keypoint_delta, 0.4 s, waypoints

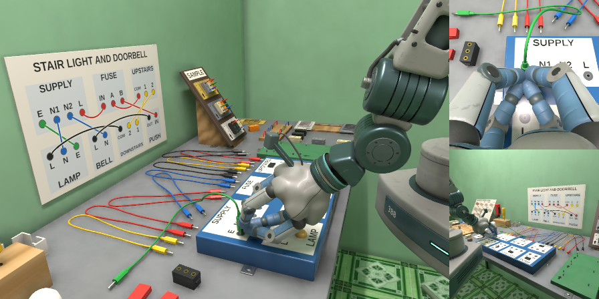R 33 327 526, -69 66 30, 71 53 46, 0, tips 0 -10 157, 14 0 159, 0 7 156, -9 0 157. Base. Camera 396, -2 33 94, 100 5 0

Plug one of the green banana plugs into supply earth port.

R500502501501502500501502500t500502497i491500492m500498496r503500495 B500500500
